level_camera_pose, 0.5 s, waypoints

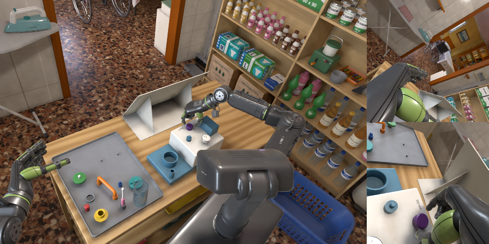R 170 897 879, 2 100 1, -99 2 15, 27, tips 15 18 124, 15 76 126, 6 44 74, -10 41 65, -22 39 59. L -260 628 449, 60 0 80, 78 -25 -58, 96, tips 15 12 123, 21 -106 124, 4 -106 125, -13 -107 122, -28 -104 102. Base. Camera 1060, 11 71 70, 99 -15 0
R543724470502600501401502515027t500500500i500500500m500500500r500500500l500500500 L435657362560500580578475442096t500500500i500500500m500500500r500500500l500500500 B500500500

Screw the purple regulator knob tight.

R542724470501600502432502427027
